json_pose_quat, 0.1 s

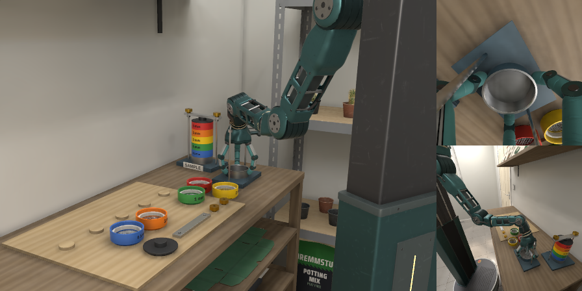R 573 -56 42, -3 1 -100, -85 53 3, 75, tips 0 -46 152, 40 23 152, -40 23 152. Base. Camera -692 769 509, 83 -49 -25, -50 -86 2
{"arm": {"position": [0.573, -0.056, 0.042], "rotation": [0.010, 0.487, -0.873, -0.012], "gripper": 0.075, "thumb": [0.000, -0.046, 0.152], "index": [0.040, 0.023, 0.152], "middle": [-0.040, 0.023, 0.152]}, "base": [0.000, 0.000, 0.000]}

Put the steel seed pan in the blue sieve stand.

{"arm": {"position": [0.573, -0.056, 0.041], "gripper": 0.060, "thumb": [0.000, -0.033, 0.150], "index": [0.025, 0.015, 0.149], "middle": [-0.024, 0.008, 0.148]}}
